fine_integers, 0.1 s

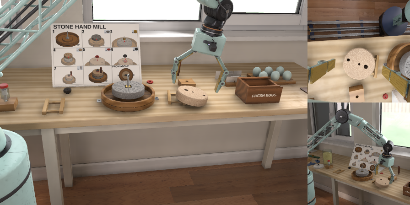R 420 -761 72, 4 16 -99, 22 96 17, 176. Base. Camera -761 -343 586, 88 -18 -43, -18 -98 4
41995,-76125,7175,3515,30892,2613,17575,0,0,0

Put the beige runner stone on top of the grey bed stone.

42045,-76039,6775,3516,30892,2613,17576,-4,-5,0
